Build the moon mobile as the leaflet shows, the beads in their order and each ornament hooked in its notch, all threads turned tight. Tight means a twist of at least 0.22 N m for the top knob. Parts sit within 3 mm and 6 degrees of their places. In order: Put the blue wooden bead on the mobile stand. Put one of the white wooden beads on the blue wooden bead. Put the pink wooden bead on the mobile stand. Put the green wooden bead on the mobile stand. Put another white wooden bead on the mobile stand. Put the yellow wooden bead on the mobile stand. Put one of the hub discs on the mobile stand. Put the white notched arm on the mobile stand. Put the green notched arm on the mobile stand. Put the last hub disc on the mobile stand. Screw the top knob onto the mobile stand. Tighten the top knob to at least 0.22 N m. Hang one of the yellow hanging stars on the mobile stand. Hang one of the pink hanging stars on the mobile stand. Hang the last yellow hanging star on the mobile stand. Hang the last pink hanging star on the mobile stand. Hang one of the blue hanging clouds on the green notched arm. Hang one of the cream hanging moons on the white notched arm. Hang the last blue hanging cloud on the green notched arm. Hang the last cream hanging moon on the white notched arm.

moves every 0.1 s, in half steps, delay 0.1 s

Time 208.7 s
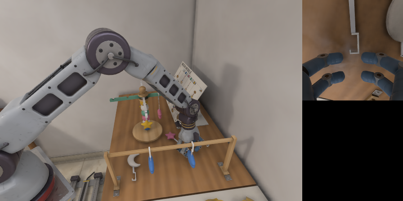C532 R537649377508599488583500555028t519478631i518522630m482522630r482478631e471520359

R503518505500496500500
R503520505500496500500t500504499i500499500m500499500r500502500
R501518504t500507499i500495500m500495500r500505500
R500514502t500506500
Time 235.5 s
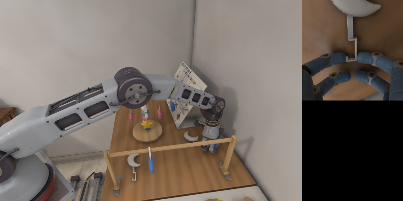C532 R566654384506599485564508576018t519482631i518515630m482509631r482491631e484550362

R500502500t500503499i500499500m500499499r500501499
Ri500498500m500500499r500501499
Rt500503500m500500499
hold
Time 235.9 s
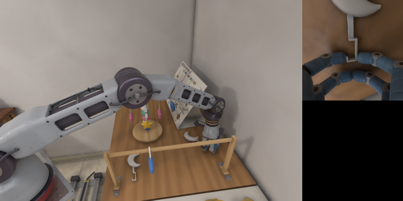C532 R566654384506599485564508576016t519483630i518515630m482507630r482493631e484550362

hold
hold
R498494500
R498484500
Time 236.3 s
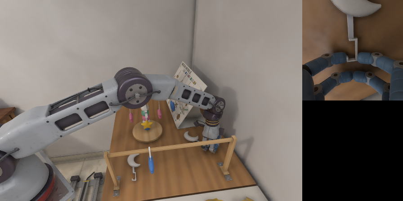C532 R566654384506599485564508576015t519484631i518515630m482507630r482493631e483550362

R500464500500498498500
R502446500499498494500
R500428500496500491500
R500420502495500487500
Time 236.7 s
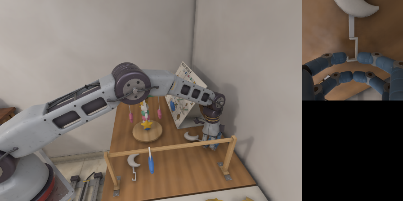C532 R566648384508599485564507577015t519484631i518515630m482507630r482493631e482545362

R500412502495500485500
R500412502492500483500
R498418500493500485500
R498426500495500487500
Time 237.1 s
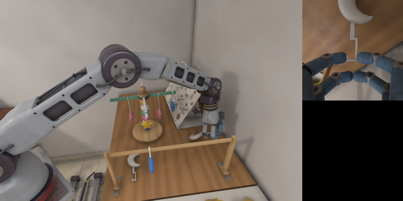C532 R566630384518596481564503577015t519484631i518515630m482507630r482493631e476530362

R500444500496500491500
R500464500496500493500
R500484500
hold
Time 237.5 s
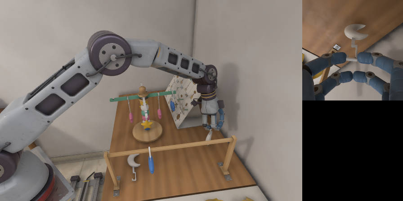C532 R566618384526594478564500577015t519484631i518515630m482507630r482493631e471522362

hold
hold
R487490499500504500500t500502499i500497499m500498499r500502499
R471478498498510500500t500503498i500496498r500503498
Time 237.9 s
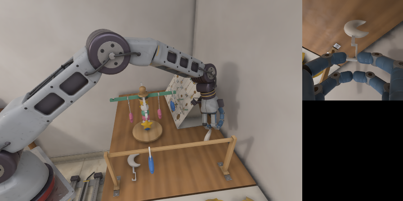C532 R566618384526594478564500577015t519484631i518515630m482507630r482493631e471521362

R446460497496518501500t500504498i500495498m500497498
R425452496494526501500m500497499r500503499
R411438495492530500500i500496499
R407434495490532500500
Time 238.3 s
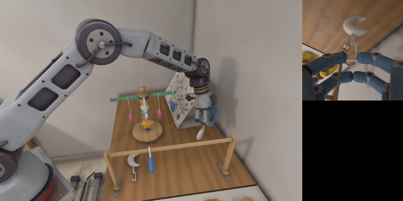C532 R556610383523593473573502568014t519485631i518514630m482507630r482494630e464512362

R405432494492532502500
R403432494494530501500i500495498m500497498r500503498
R401436495496526501500i500494498m500496498r500504498
R399440495497522503500i500494497
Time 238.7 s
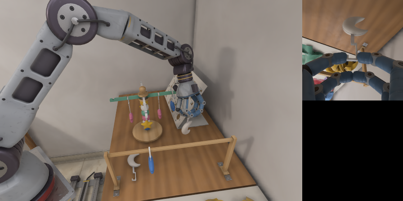C532 R533595381516591463587505549014t519485631i518514631m482506630r482494630e448496361

R394454494496524501500t500504498i500493497m500495498r500505497
R390470495494526499500
R393490496489528498500i500494497
R401504495487530499500
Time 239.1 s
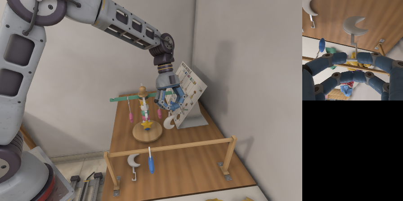C532 R511586380510590458594505533013t519485631i518514630m482506630r482494630e435486359

R423508496489526498500
R450506496493518497500
R475504499
R492502500498504500500t499503499i500496498m500497499r500503499
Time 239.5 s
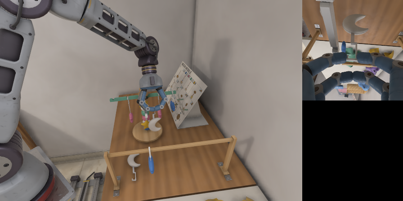C532 R497588379505587451598504518013t519485631i518514630m482506630r482494630e430484359

Rm500498499r500502499
hold
R498500500i500495498m500496498r500504498
R494502499500498500500t500506497i500492496m500493496r500507496
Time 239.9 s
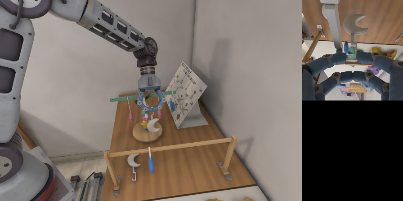C532 R496588379504587450598505517013t518485631i518514630m482506630r482494630e431485360

R489502498t500507496i500490495m500492495r500509495
R483504497500496500500m500492495
R479504498t501508497i500489495m500491495r500509495
R479504498502498498500t501507497
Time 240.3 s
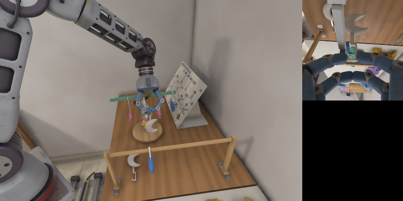C532 R494588378505587450598505519012t518485631i518514630m482506630r482494630e428483359

R483506497
R489508498
R494514499
R498516500
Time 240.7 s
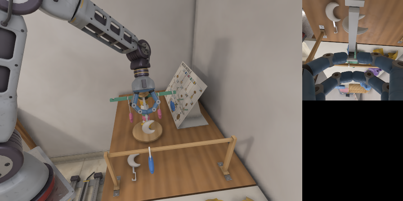C532 R491590378507587451598503519012t519486631i518514631m482506630r482494630e427482358

R500516500
R500512500
R500510500t500505497i500491495m500493496r500507496
Rt500502499i500497499m500497499r500503499
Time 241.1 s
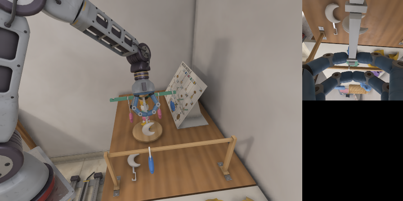C532 R491593378507587451598503519012t519486631i518514631m482506630r482494630e428483359

R500502500t500499500i500500501m500501500r500499500
Ri500501500
Rt500499500i500501500
Rt500499500m500501500r500499500
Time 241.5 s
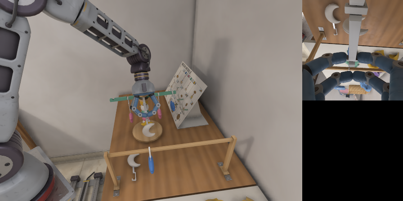C532 R491593378507587451598503519015t519484631i518515631m482507630r482493631e428483359

Rt500497500i500503500m500503500r500497500
Rt500493500i500507500m500508500r500492500
Rt500492499i500510499m500514500r500486500
Rt500495499i500507499
Rt500500499i500502500
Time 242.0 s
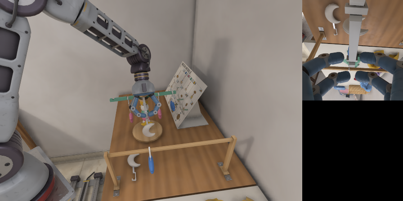C532 R491593378507587451598504519027t519478631i518521631m482514630r482486631e428483359

Ri500499500
Ri500498500
hold
Ri500499500
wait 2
R499492504
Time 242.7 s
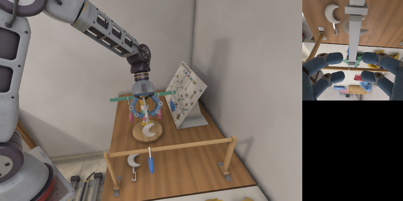C532 R491593378507587451598503519029t519478630i518522630m482522631r482478631e428483359

R499482506500504500500
R499468504502518500500
R501462494504532499500
R502468473506548501500
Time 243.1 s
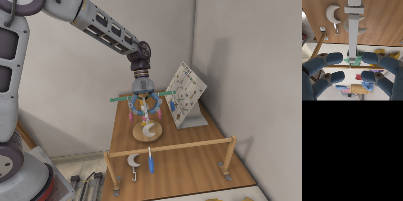C532 R490589379503587451599503511029t519478630i518522630m482522631r482478631e428483358

R504482452504560501500
R505498438502568502500
R505508436500570502500
R507516437498570502500
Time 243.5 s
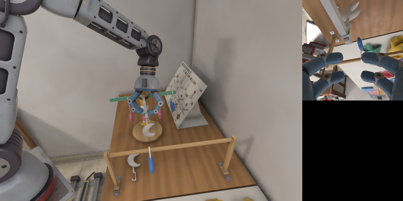C532 R490585371485589456597503474029t519478630i518522630m482522631r482478631e431483353

R508520443498570500500
R507522445498570500500
R507524447498568500500
R506526450498568500500
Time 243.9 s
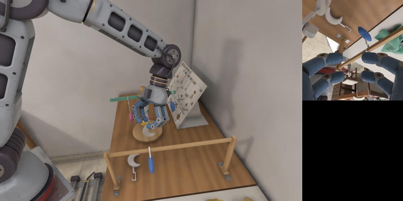C532 R491589359465588468572504430029t519478630i518522630m482522631r482478631e439485347

R504528452498568498500
R499532457496566501500
R496536462497560503500
R492532473497546503500
